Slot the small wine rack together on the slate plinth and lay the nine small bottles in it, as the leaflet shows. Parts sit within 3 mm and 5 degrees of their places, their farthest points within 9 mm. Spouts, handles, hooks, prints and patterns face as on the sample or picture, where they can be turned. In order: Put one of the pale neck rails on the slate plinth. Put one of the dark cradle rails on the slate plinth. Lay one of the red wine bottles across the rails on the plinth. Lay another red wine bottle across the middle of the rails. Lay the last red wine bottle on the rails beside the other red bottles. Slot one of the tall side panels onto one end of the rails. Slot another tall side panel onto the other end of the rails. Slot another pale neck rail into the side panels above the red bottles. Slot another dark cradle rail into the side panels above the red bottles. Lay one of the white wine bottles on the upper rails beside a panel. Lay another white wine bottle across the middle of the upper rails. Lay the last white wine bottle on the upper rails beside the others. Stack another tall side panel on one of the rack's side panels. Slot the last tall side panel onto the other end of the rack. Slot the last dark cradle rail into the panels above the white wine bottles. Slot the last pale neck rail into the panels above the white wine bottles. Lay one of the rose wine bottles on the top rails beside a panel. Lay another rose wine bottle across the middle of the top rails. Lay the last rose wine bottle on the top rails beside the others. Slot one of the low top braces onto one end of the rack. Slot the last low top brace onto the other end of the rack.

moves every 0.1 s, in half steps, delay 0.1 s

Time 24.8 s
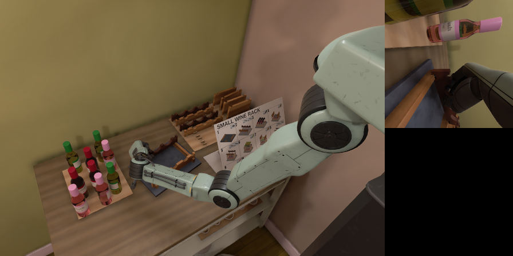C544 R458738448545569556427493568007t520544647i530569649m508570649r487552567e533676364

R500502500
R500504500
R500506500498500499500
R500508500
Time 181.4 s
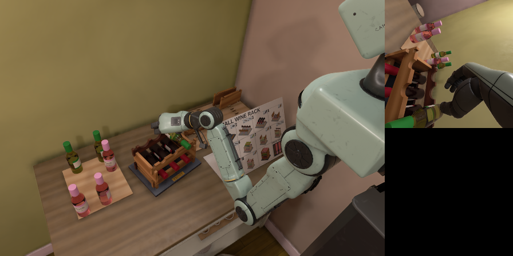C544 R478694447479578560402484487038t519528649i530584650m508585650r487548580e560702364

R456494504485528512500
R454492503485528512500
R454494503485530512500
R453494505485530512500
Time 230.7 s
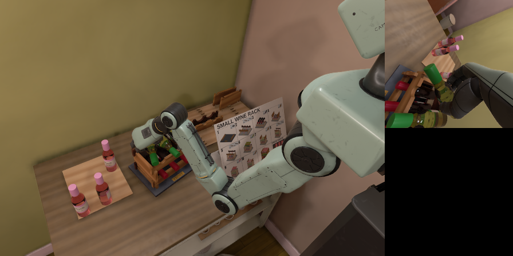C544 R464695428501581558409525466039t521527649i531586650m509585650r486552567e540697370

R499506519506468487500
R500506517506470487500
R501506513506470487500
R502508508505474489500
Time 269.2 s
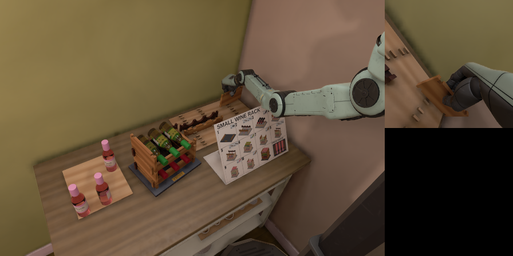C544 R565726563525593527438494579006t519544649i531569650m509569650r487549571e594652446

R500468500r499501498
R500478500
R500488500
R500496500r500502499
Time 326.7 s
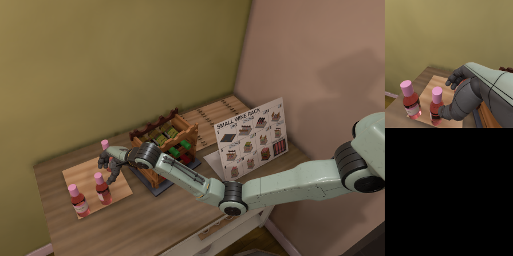C544 R425709399453587483455494589059t519517649i531595650m508595650r486549579e544702370

R514510485497534508500
R515510484497534508500
R515510481497534508500
R514510479497534508500
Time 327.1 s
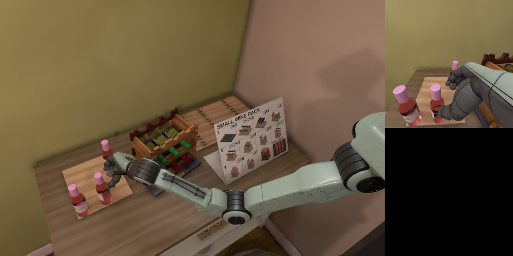C544 R428711396445583494481495598059t519517649i531595650m508595650r486549579e546705364

R514510479497534508500
R511510479498534510500
R508510479498534510500
R508510482497532508500
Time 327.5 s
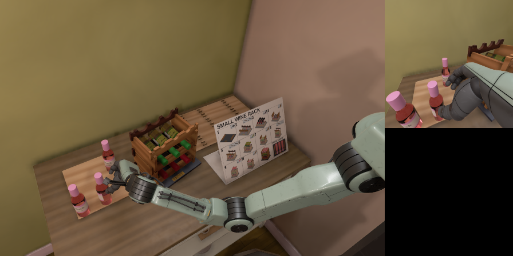C544 R431713392438578507508497600059t519517649i531595650m508595650r486549579e547706357

R508510485497528508500
R505510490498524507500
R496512498500514503500
R489516502
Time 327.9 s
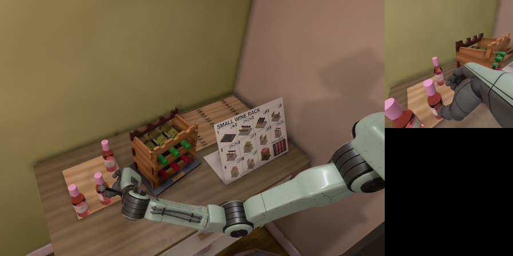C544 R432715390436574520530500595059t519517649i531595650m508595650r486549579e544703353

R491512502
hold
hold
hold
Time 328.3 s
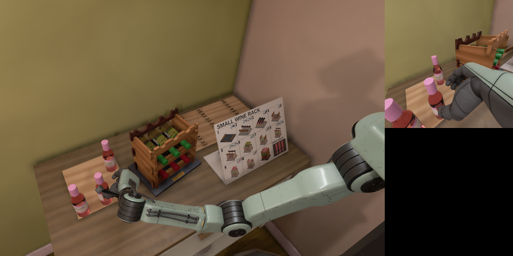C544 R431718390437574521531500595059t519517649i531595650m508595650r486549579e543702353

hold
R489512502
R477524507500502500500
R473532508
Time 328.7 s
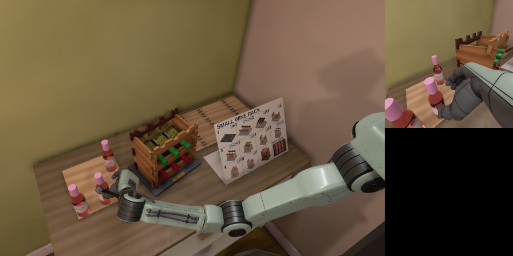C544 R430719390437574521531500595059t519517649i531595650m508595650r486549579e542701353

R471534510
R471534510
R472532511
R478526509
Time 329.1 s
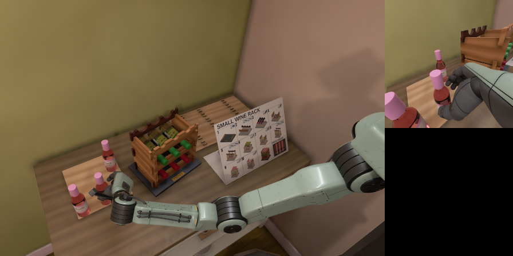C544 R423726392437574522532499595059t519517649i531595650m508595650r486549579e538696354

R486518505
hold
R500502500
Rt500505500i500498500m500498500
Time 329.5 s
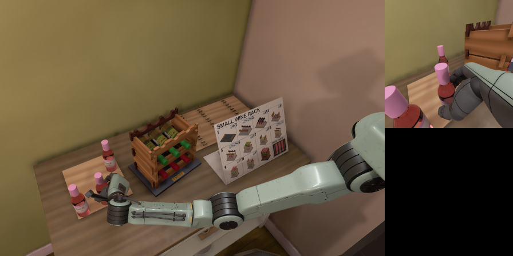C544 R419730393437574522532499595059t519517649i531595650m508595650r486549579e535692354

Rt500508500i500495500m500494500
Rt500511500i500491500m500491500
Rt500512500i500489500m500490500
Rt500505500i500489500m500489500
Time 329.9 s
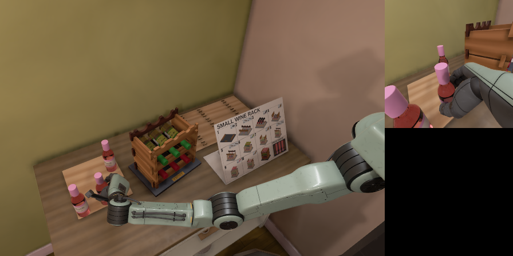C544 R419731393437574522532500595044t520526649i531589650m508589650r486549579e535692354

Rt500506498i499498499m500497498
Rt501520495i499494498m499493497r500500497
Rt503534490i498489497m499489495
R500496500t503534489i498486496m499485495r500500496
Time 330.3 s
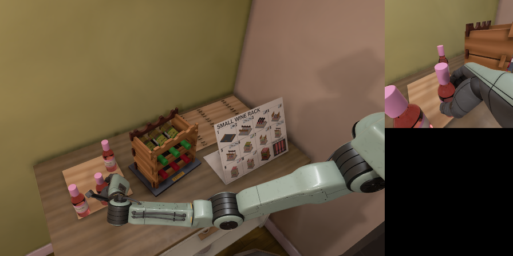C544 R419731393437574522532500595040t519527649i531586650m508587650r486549578e535692354

R501488501t503534489i498483496m500482494r500500497
R501476501t503531491i499484497m500483495r500500497
R500466500t503532490i499484496r500501497
R501462499t503534489i498483496m499482494r500501497
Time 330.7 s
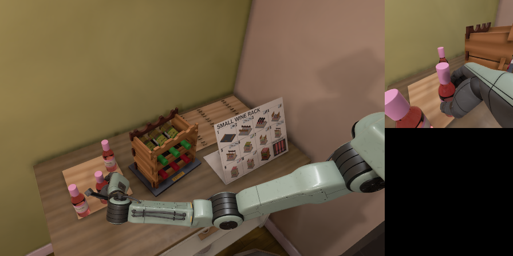C544 R419728394437574522532500595039t519528649i531586650m508587650r486549574e535692354

R501466499r500501497
R500478500t504534489r500501497
R500488500
Rr500501497
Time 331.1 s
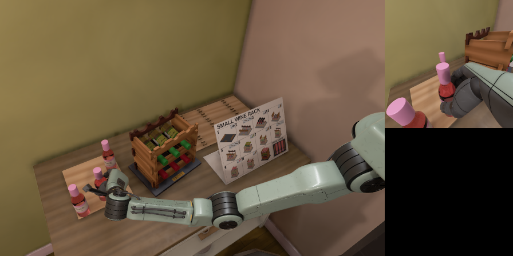C544 R419722393437574522532500595039t519528649i531586650m507587650r486550570e534691354

hold
hold
R501486501501496499500
R504476502504492496500
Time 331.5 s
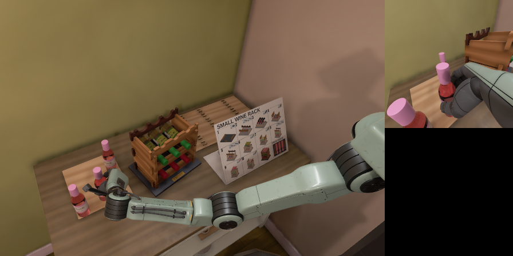C544 R419722393437575522532499595039t519528649i531586650m507587650r486551568e534691354

R508468503509486492500
R512466505512480486500
R515462508514476485500
R516460509515474484500
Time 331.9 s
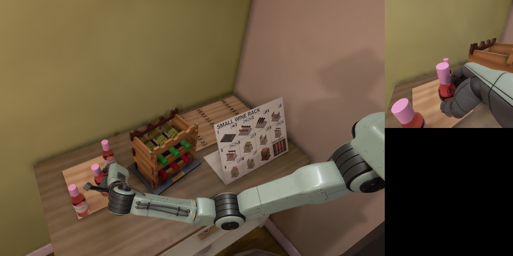C544 R421715394440578519519490598039t519528649i531585650m507587650r486551567e536694355

R518460508517472482500
R519458510517472482500
R522458510517474482500
R522456510516474485500
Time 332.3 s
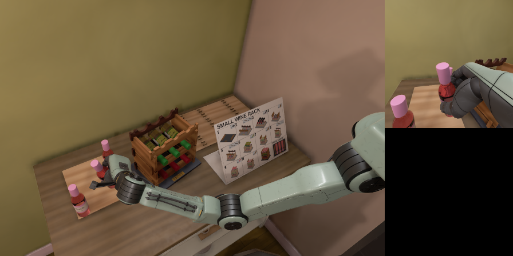C544 R426707396448584517496477597039t519528649i531585650m507587650r486551567e540699357

R522460507516472485500
R524460508518472484500
R524458508518472484500
R524460508518474484500
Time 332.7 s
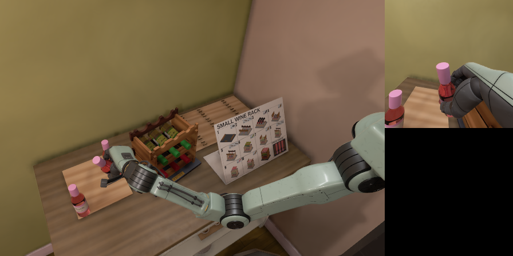C544 R431698398455587518472467590039t519528649i531585650m507587650r486551567e543702360

R525460510518474484500
R525458510518472484500
R525460510518472487500
R525462507518474487500
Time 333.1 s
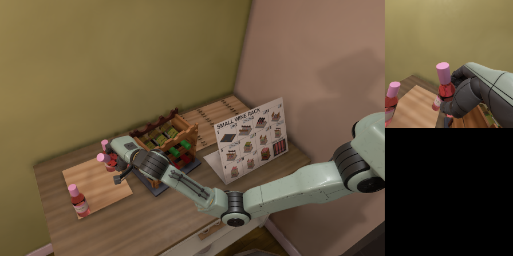C544 R436689400461590521449460576039t519528649i531585650m507587650r486551567e545704362

R526464508519474485500
R525464510519474485500
R523466511519474485500
R525466513521474487500
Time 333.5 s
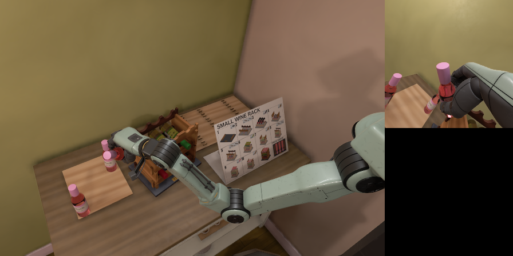C544 R442682403466590527431457558039t520528649i531585650m507587650r486551567e546704366

R525468513521474487500
R526472514521474487500
R526476517521474487500
R526480520521474487500
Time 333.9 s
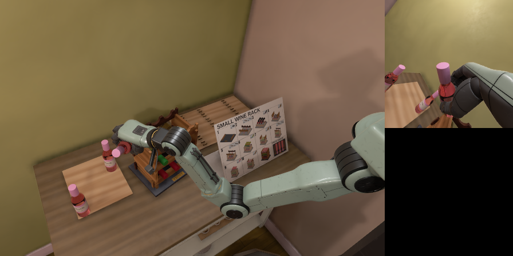C544 R448675406469588535417457535039t520528649i531585650m507586650r486551567e546704370

R526482523522474488500
R524486524520472490500
R523490525520474490500
R524492527522474488500
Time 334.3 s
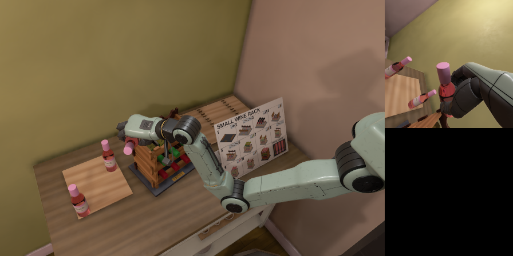C544 R453672412469584543408461509039t520528649i531585650m507586650r486551567e547704375

R523494528522474488500
R520496531522474491500t502534489m500483494r500501500
R520500531522474491500
R520500531522474491500
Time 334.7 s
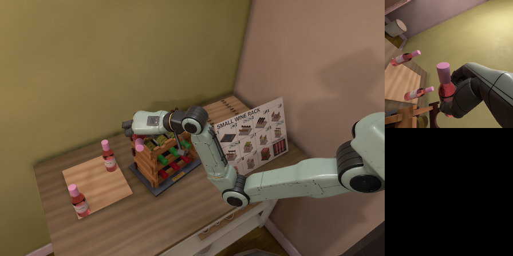C544 R457671419465579551406469484039t520528649i531585650m508586650r486551567e550705382

R518500532522474491500
R517502531520472493500
R517504531522472494500
R515506532523474493500
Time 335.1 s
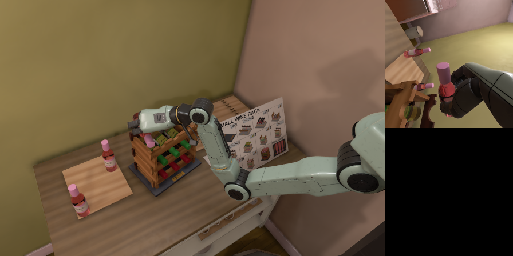C544 R461672426458572556411480460039t520528649i531585650m508587650r486552567e553705388

R513508529523474493500
R513510526522474494500
R512512522520476495500
R510512518517478495500
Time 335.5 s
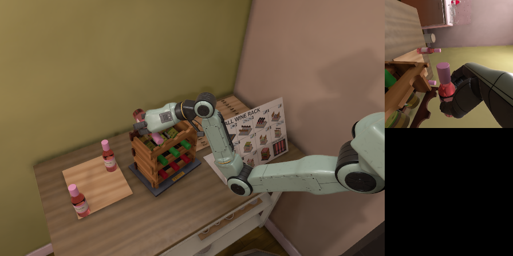C544 R463674432450564558420493440039t520528649i531585650m508587650r486552567e556706394

R508522512512484495500
R504530504506492497500
R501532501t501534489
R501526499
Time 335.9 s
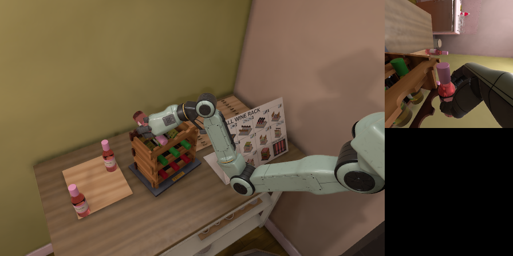C544 R464680434446561558427500432039t520528649i531585650m508587650r486552567e560707396

R501512499
R501504499
hold
hold
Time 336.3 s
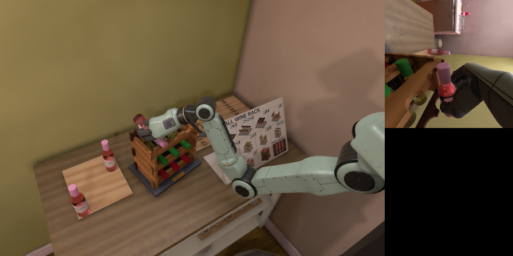C544 R464683434446561558427499432039t520528649i531585650m508587650r486552567e562710394

hold
hold
R503496500
hold
R501496499
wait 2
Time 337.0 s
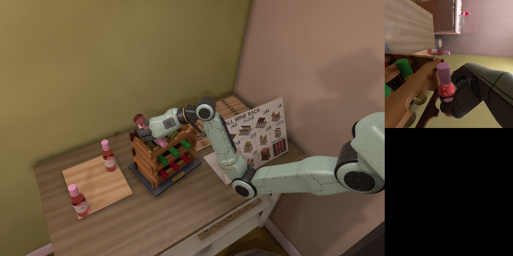C544 R464682434446561558427499432039t520528649i531585650m508587650r486552567e562709394

hold
R501504501500496497500
R501512501497496494500
R500514500496498496500
R499514499
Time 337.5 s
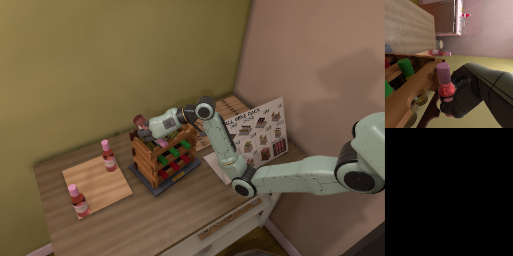C544 R464684435446563557428501431039t520528649i531585650m508587650r486552567e561709395

R501512499500498500500
R501508499
R501506499
R501506499
